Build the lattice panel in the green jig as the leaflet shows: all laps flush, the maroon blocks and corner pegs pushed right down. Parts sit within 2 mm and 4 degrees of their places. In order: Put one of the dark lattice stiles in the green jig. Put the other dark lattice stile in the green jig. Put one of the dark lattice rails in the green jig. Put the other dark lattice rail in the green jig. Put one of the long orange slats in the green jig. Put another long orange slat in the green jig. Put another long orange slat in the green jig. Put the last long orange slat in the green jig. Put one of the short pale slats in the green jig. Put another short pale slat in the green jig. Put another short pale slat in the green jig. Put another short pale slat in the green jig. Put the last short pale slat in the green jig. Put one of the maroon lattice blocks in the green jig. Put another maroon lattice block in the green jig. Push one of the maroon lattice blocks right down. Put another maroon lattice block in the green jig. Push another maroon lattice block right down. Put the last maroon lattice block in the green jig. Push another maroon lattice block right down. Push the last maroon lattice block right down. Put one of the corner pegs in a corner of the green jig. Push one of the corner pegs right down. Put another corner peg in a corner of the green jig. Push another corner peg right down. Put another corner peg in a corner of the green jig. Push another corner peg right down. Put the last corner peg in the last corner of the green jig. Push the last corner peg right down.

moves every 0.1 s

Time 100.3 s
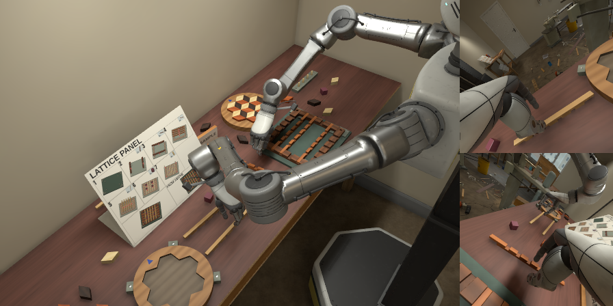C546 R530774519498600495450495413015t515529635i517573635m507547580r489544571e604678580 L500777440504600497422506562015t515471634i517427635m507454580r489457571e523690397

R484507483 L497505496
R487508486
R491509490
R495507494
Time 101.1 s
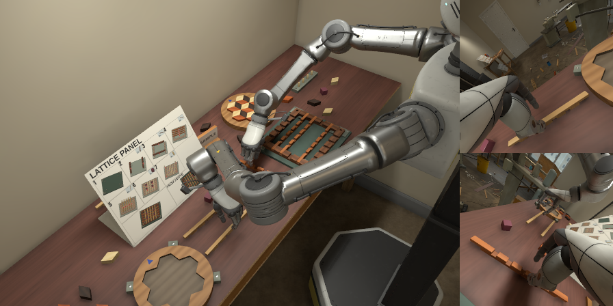C546 R523779512498600495450495413015t515529635i517573635m507547580r489544571e599684571 L499779439504600497422505562015t515471634i517427635m507454580r489457571e524691397

hold
hold
L502499501
L503499502
hold
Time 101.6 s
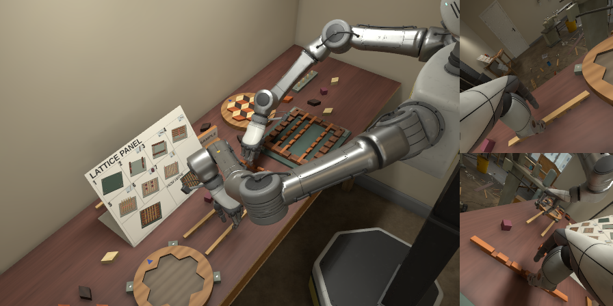C546 R523779512498600495450495413015t515529635i517573635m507547580r489544571e599684571 L499779440504600497422505562015t515471634i517427635m507454580r489457571e524691397

hold
hold
R501505501t500503500
R501512501t501506500i500497501
R502516501
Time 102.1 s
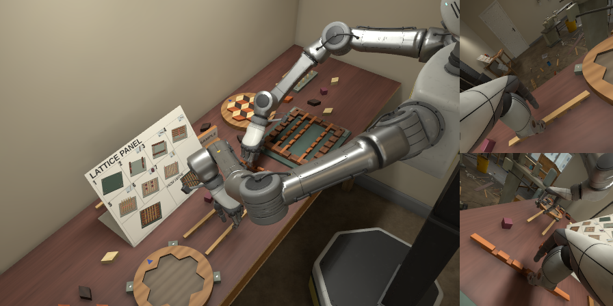C546 R523782512498600495450495413012t515531635i517573635m507547580r489544571e599687570 L499779440504600497422505562015t515471634i517427635m507454580r489457571e524691397

R502515501t501505500i500496500
R502512500t501505500i500494500
R502507500t501505500i500493500
R502503500t501505500i500494500
